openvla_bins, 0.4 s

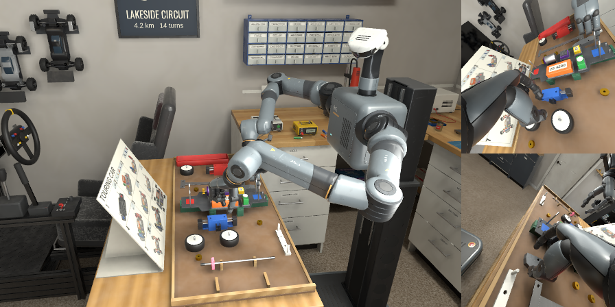R 96 114 1413, -1 91 42, 2 42 -91, 24, tips 17 18 123, 26 74 125, 6 44 75, -13 40 66. L -17 167 1088, -1 91 41, 62 33 -71, 14, tips 17 -25 123, 25 -67 125, 6 -44 75, -13 -40 66. Base. Camera 737, 1 -91 -41

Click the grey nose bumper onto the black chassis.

128 144 135 127 126 128 64 128 128 128 128 128 128 128 128 128 128 128 128 128 128 128 128 128 128 38 128 128 128 128 128 128 128 128 128 128 128 128 128 128 128
